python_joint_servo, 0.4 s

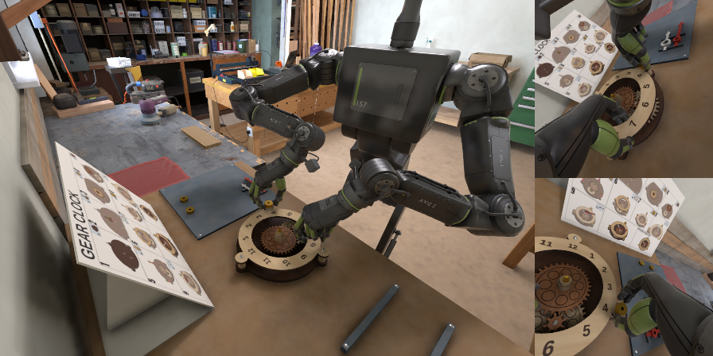R joints 71 28 -90 111 39 -108 119, 456 -118 909, 0 -1 -100, 77 -64 0, 28, tips 16 26 124, 24 67 125, 6 71 125, -10 42 57, -22 41 51. L joints 37 27 -45 107 46 -73 1, 466 47 895, 2 -1 -100, -63 78 -2, 26, tips 14 -27 124, 23 -67 125, 6 -68 125, -10 -43 56, -22 -42 51. Torso joints 460. Base. Camera 886 252 1362, -63 -55 -54, -67 74 2
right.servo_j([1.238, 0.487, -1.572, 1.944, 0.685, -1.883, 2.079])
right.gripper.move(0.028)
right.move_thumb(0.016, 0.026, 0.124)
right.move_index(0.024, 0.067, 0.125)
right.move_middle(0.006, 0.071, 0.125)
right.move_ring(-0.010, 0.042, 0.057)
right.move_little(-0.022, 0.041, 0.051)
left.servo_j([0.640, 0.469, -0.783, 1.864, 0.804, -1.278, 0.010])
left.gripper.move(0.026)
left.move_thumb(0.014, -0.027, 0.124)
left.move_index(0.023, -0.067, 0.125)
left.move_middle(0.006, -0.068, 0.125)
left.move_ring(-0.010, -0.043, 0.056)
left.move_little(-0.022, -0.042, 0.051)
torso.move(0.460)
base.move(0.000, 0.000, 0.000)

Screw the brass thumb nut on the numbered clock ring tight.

right.servo_j([1.283, 0.702, -1.642, 2.092, 0.603, -1.435, 1.569])
right.gripper.move(0.032)
right.move_thumb(0.015, 0.023, 0.124)
right.move_index(0.024, 0.070, 0.125)
right.move_middle(0.006, 0.069, 0.124)
right.move_ring(-0.010, 0.041, 0.064)
right.move_little(-0.021, 0.040, 0.057)
left.gripper.move(0.011)
left.move_thumb(0.015, -0.043, 0.120)
left.move_index(0.023, -0.059, 0.123)
left.move_middle(0.006, -0.060, 0.123)
